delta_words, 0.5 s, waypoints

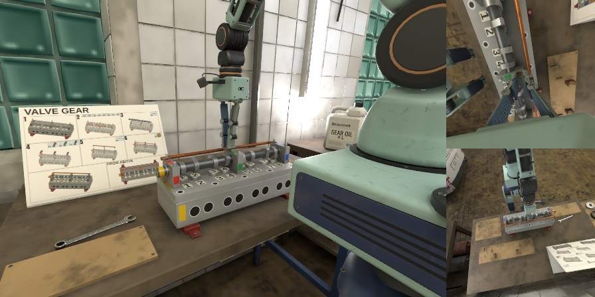R 19 157 651, -1 100 0, -58 0 81, 12. Base. Camera 1159, 1 27 96, 100 -2 0

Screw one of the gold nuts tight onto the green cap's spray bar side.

R left 1 cw 66 close 5 B500500500
